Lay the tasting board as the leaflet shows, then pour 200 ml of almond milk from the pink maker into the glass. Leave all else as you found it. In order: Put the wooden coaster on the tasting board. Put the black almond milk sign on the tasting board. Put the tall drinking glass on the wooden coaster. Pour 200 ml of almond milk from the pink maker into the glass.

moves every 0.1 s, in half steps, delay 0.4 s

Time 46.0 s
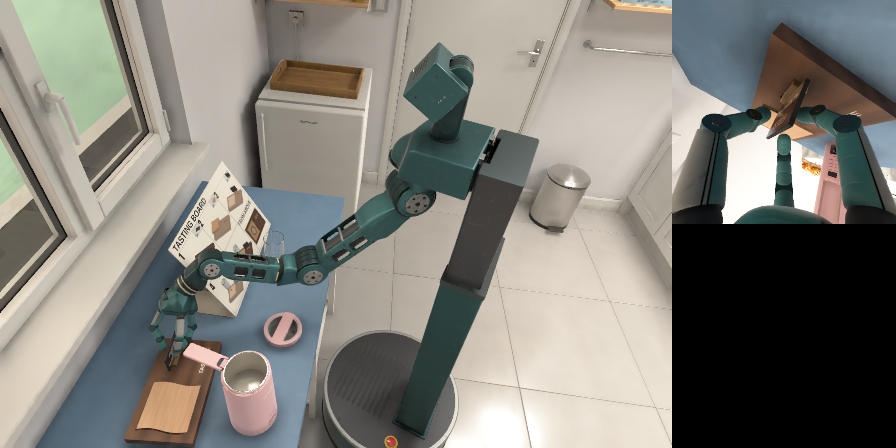C542 R408754402489579439599507490035t500473652i522513652m478513652e495723448

R495452475458538459500t500482500i516509500m484509500
R491452473457542460500t500484500i515509500m485509500
R487452475457544460500m490506500
R485452476457544460500
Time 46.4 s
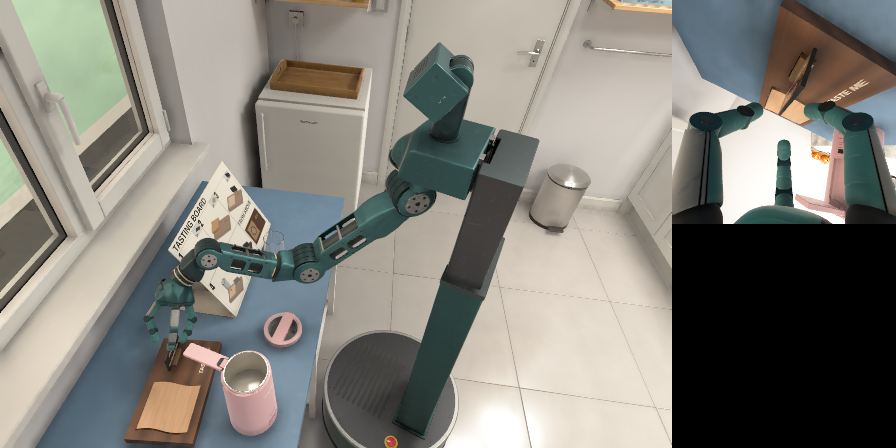C542 R408743400490574434598497481061t500460652i533519652m467519653e493721447

R480452480458546461500
R476452482460548462500
R474454488460548462500
R473456490459550464500
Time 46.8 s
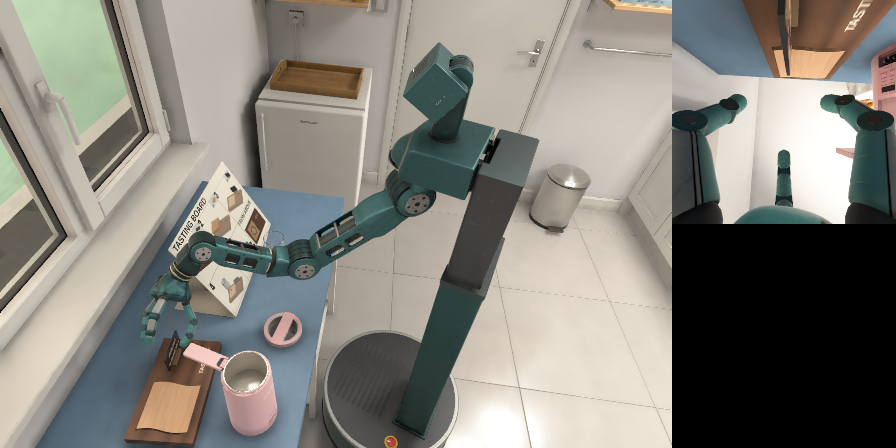C542 R406733395486556418585463461096t500443652i548528652m451528653e490717447

R473458494459550464500
R474460500461552465500
R476464504462552466500
R478468508462552466500
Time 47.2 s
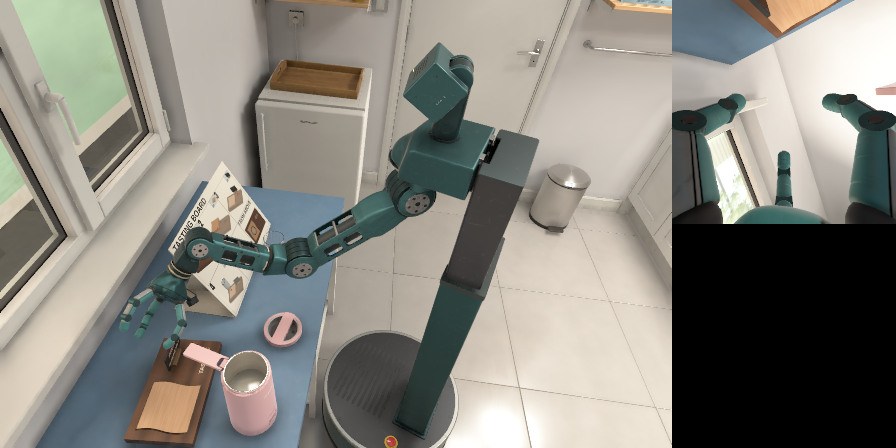C542 R400722390466533412549426453100t500442652i550529652m450529653e488714446

R481470511461554468500
R486476515460554470500
R494480520460554470500
R501482524460554470500
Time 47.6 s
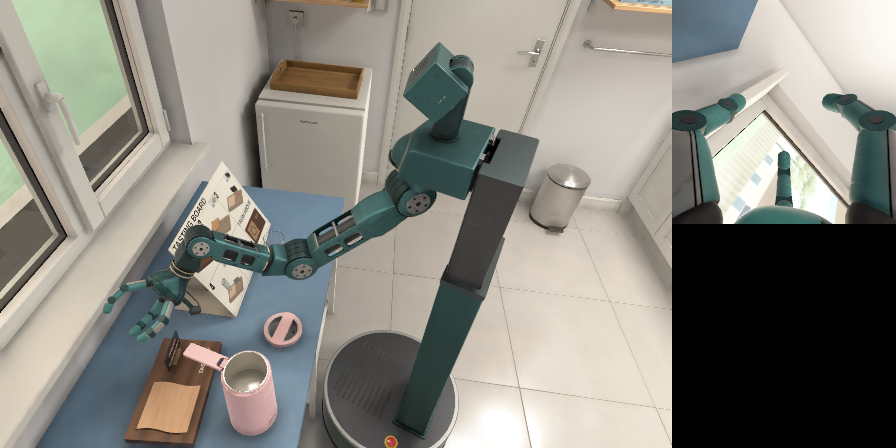C542 R394713391440521423510406467100t500442652i550529652m450529653e488713444

R508486529459554471500
R514490530460556474500
R523492534460556474500
R533494538457554475500
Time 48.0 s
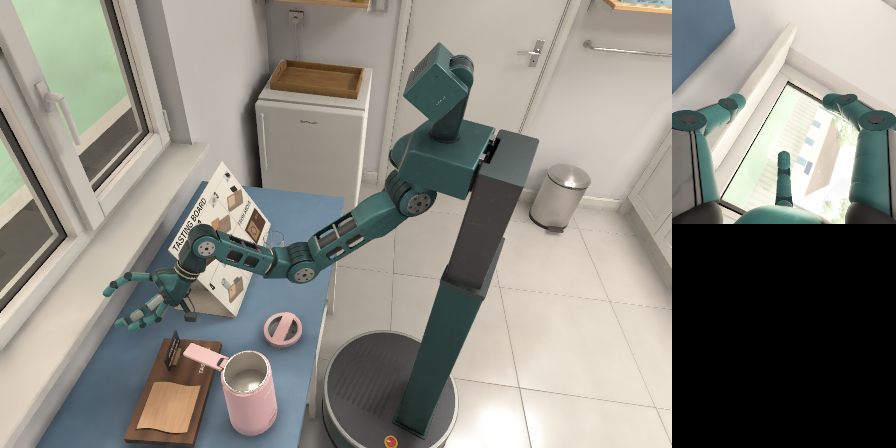C542 R391708395418518446480402498100t500442652i550529652m450529653e489714441

R541498543457554477500
R549504550456556479500
R554506556455556481500
R562508563454556482500
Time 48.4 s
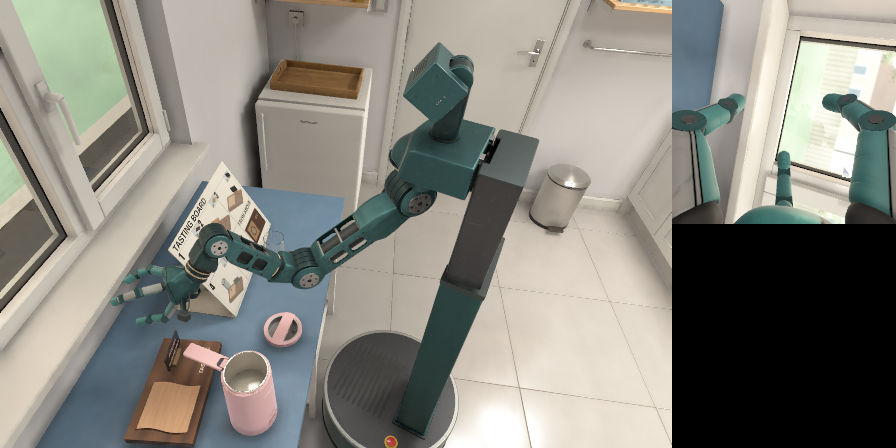C542 R394706403406524477468413537100t500442652i550529652m450529653e492717439

R566510571455556485500
R568514579454558487500
R570518588455558488500
R571520593457558489500
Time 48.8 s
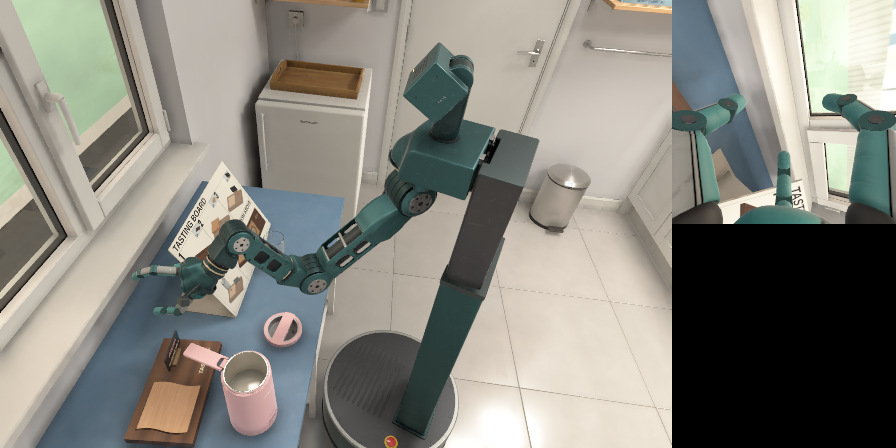C542 R405707415407536506480436574100t500442652i550529652m450529653e497722439

R569522596460558491500
R567522600462558492500
R566524602464560493500
R564526603466560494500
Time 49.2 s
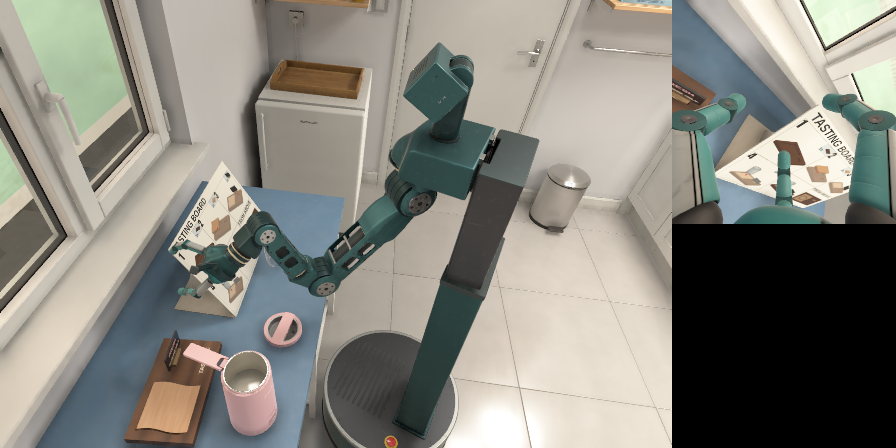C542 R421710433419551528510466593100t500442652i550529652m450529653e503729443

R564528603467560496500
R566528602467560496500
R565528599469562497500
R566530597470564495500
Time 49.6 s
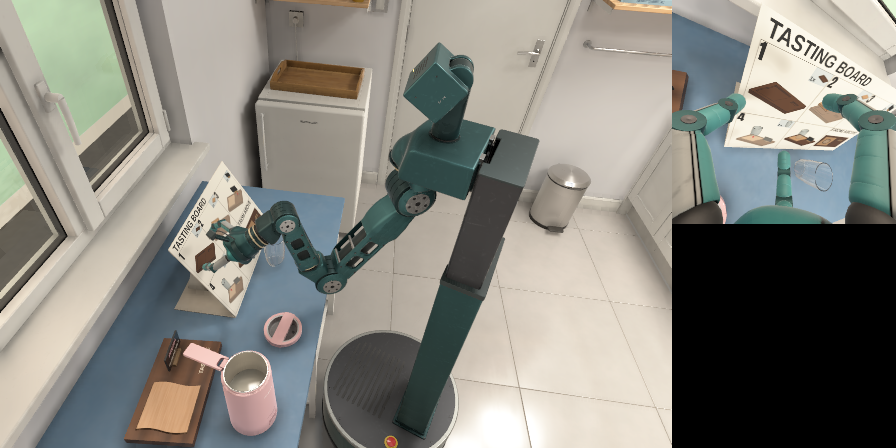C542 R436716454437565542549491587100t500442652i550529652m450529653e509735450

R565534594472566496500
R563532588473562497500
R551530568481550497500
R535526549488538497500
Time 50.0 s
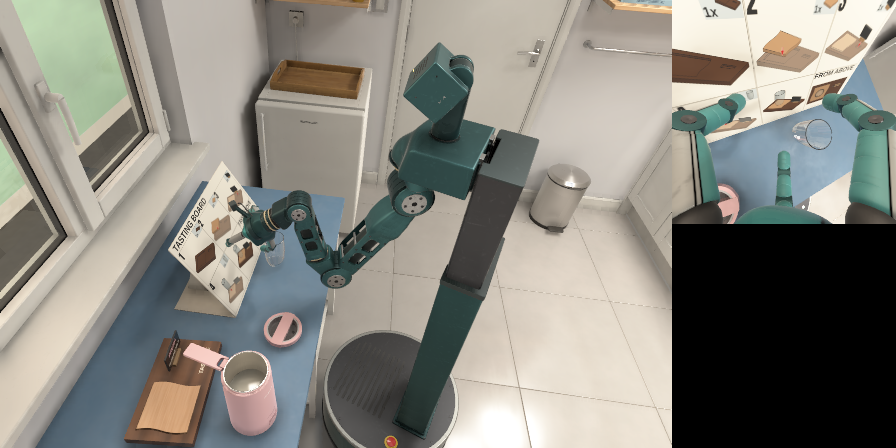C542 R451722476460578548582507557100t500442652i550529652m450529653e514739458

R517516525494520498500
hold
R500500500
R500500500500500500500
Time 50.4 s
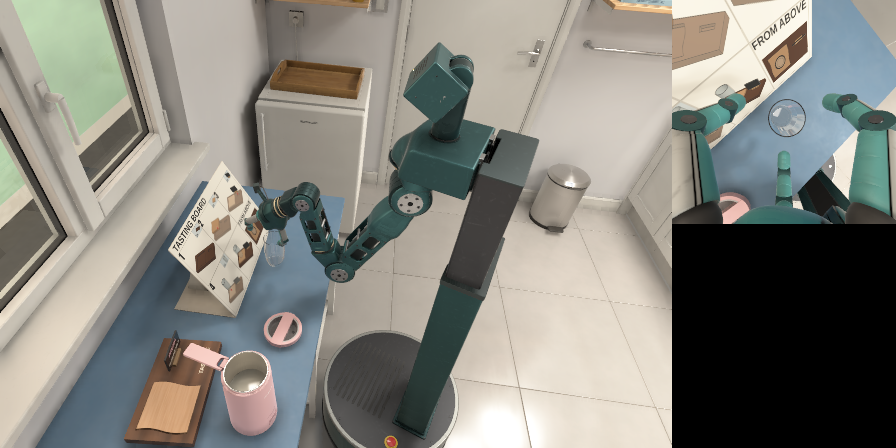C542 R463729493481587545598512518100t500442652i550529652m450529653e518741466

R500500500
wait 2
R498526499t500501500i499499500m501500500
R498554499t500506500i494496500m506497500
R499572497t500503500i498499500m502499500
